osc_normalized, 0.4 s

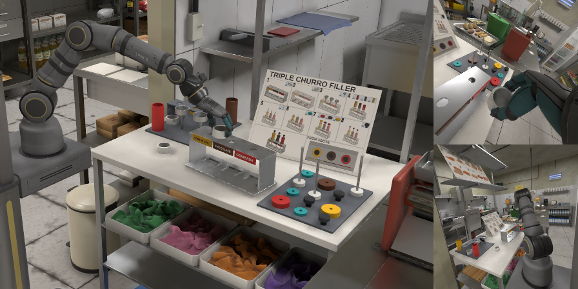R 315 -518 209, 31 -1 -95, -4 -100 0, 41, tips 13 11 104, 18 65 106, 4 64 105. Base. Camera -1011 -1444 890, 74 53 -41, 59 -81 3

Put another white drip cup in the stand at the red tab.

[-0.003, -0.004, -0.002, 0.005, -0.001, 0.000, 0.36, 0.000, 0.000, 0.000, 0.000, 0.000, 0.000, 0.000, 0.000, 0.000, 0.002, -0.340, -0.002]
